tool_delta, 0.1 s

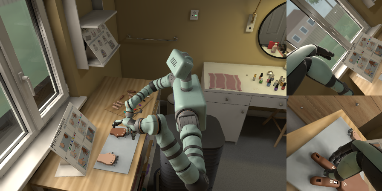R -128 1123 1132, 0 100 -3, -22 -3 -98, 22, tips 12 22 105, 18 55 106, 4 58 105. L -104 681 687, -37 91 19, 80 42 -42, 81, tips 13 10 103, 18 -89 104, 3 -90 105. Base. Camera 1930, -2 58 82, 100 3 0

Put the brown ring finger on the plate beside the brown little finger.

R501497481500500504501t500499500i500501500m500500501 L500500500t500500500i500500500
